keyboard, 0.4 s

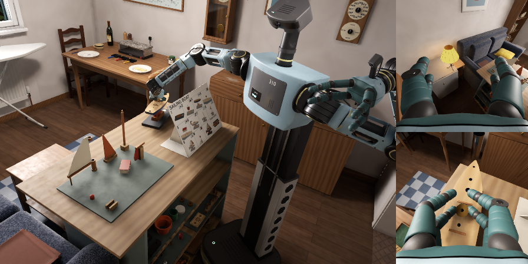R -183 768 1580, 3 65 76, 100 0 -4, 18, tips 19 -17 131, 19 17 131, -19 18 131, -19 -17 131. L 349 278 591, -87 33 -38, -41 -2 91, 112, tips 19 66 131, 19 -66 131, -19 -66 131, -19 66 131. Base. Camera 924, 5 54 84, 100 -8 0

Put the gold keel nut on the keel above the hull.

R> f2 x1 middle 0 -1 0 ring 0 1 0
